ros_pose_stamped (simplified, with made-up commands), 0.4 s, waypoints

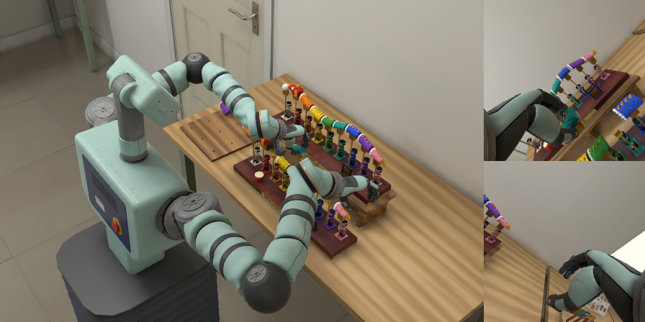R 399 -403 362, 32 -12 -94, 88 -32 34, 39, tips 12 14 104, 20 65 105, 6 65 105. L 501 -69 247, 24 0 -97, -97 1 -24, 19, tips 12 -23 104, 20 -54 105, 5 -55 105. Base. Camera -403 -1031 1381, 44 60 -67, 80 -60 -2
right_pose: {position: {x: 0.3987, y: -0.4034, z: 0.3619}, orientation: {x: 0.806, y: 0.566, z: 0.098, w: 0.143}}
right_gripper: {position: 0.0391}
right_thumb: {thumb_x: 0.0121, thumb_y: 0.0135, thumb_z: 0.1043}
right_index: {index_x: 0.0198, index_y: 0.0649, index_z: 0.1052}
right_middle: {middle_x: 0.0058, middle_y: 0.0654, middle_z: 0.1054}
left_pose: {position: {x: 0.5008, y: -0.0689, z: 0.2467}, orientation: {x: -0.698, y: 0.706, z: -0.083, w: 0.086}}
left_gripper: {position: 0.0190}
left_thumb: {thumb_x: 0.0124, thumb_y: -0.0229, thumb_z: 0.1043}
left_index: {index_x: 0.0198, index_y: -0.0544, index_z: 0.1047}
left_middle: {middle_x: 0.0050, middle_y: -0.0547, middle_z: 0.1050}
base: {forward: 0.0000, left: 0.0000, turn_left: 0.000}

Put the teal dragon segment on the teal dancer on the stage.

right_pose: {position: {x: 0.3989, y: -0.4028, z: 0.3620}, orientation: {x: 0.806, y: 0.566, z: 0.098, w: 0.143}}
right_gripper: {position: 0.0394}
right_thumb: {thumb_x: 0.0122, thumb_y: 0.0133, thumb_z: 0.1043}
right_index: {index_x: 0.0198, index_y: 0.0651, index_z: 0.1052}
right_middle: {middle_x: 0.0058, middle_y: 0.0655, middle_z: 0.1054}
left_pose: {position: {x: 0.4995, y: -0.1072, z: 0.1887}, orientation: {x: -0.698, y: 0.706, z: -0.088, w: 0.085}}
left_gripper: {position: 0.0041}
left_thumb: {thumb_x: 0.0132, thumb_y: -0.0328, thumb_z: 0.1016}
left_index: {index_x: 0.0192, index_y: -0.0504, index_z: 0.1040}
left_middle: {middle_x: 0.0056, middle_y: -0.0505, middle_z: 0.1039}
base: {forward: -0.0001, left: 0.0001, turn_left: 0.000}
